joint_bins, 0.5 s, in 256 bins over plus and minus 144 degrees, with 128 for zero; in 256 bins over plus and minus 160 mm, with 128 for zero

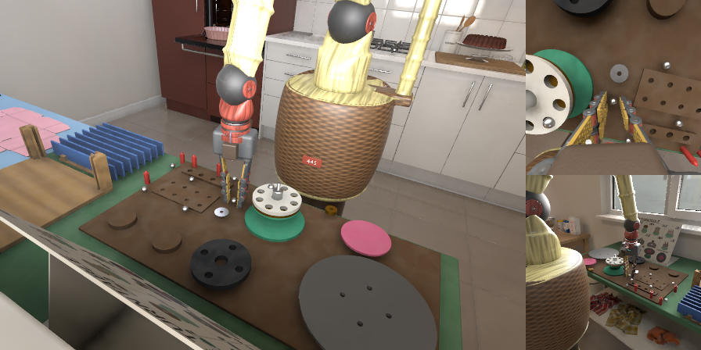R joints 16 20 42 102 2 15 -31, 460 -121 33, 0 1 -100, 22 -98 -1, 26. Torso joints 250. Camera 998 178 483, -78 -33 -53, -43 90 7

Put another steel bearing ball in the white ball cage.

128 128 128 128 127 128 129 24 128
